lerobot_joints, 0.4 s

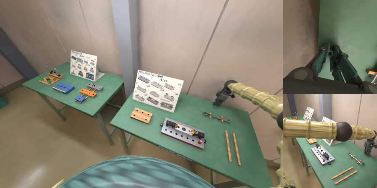R joints 83 40 69 48 -76 -67 -65, 935 -525 872, 1 0 -100, -94 33 -1, 13. Torso joints 791. Base. Camera 130 18 1643, 69 17 -70, 24 -97 0
{"j1.pos": 83.3, "j2.pos": 40.3, "j3.pos": 68.7, "j4.pos": 47.7, "j5.pos": -76.3, "j6.pos": -67.5, "j7.pos": -64.9, "grip.pos": 11, "t1.pos": 791.2, "forward.pos": 0.0, "left.pos": 0.0, "turn_left.pos": 0.0}

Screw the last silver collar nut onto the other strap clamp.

{"j1.pos": 87.4, "j2.pos": 44.6, "j3.pos": 68.6, "j4.pos": 58.7, "j5.pos": -79.3, "j6.pos": -68.5, "j7.pos": -64.4, "grip.pos": 3, "t1.pos": 790.6, "forward.pos": 0.1, "left.pos": 0.0, "turn_left.pos": 0.0}
